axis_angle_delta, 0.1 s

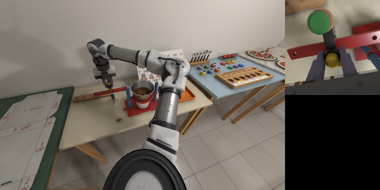R 701 236 182, 1 1 -100, 36 -93 -1, 28. Camera 251 4 566, 70 3 -71, 5 -100 0

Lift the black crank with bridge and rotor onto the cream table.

position: -0.8 1.0 -2.1; rotation: 0.80 -0.50 0.32 0.1; gripper: 0.0
